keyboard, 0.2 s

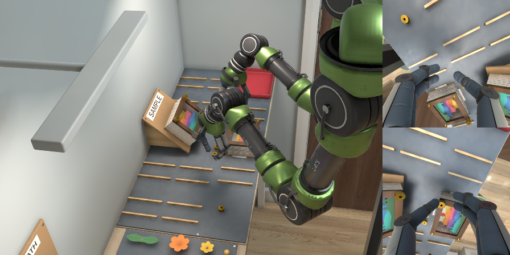R 70 1023 1357, -1 100 0, 99 1 15, 26, tips 0 -22 145, 12 21 147, -12 21 147. L -12 1022 1117, 0 100 0, -72 0 70, 26, tips 0 23 145, 12 -21 146, -12 -21 147. Base. Camera 1128, -5 63 77, 100 8 0

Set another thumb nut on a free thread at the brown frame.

R> d5 f1 w9 q8 L> f3 w36 e2
